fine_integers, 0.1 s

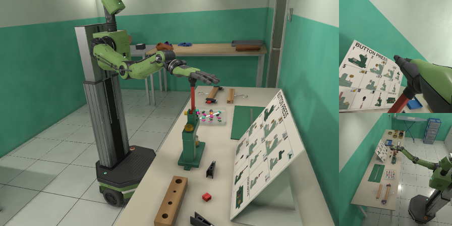R 801 -460 261, 44 -22 -87, 79 -37 49, 30, tips 56 104 74, 27 143 97, 5 154 102, -18 145 97. Base. Camera 1090 -1273 574, -43 81 -41, 90 44 -6
80103,-46022,26121,22592,14341,3684,2975,5632,10374,7431,2675,14340,9731,453,15357,10197,-1794,14482,9742,0,0,0

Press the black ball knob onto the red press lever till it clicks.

80390,-46226,24696,22752,14392,3750,2942,5495,10453,7433,2683,14350,9720,433,15381,10179,-1802,14492,9731,-9,0,2
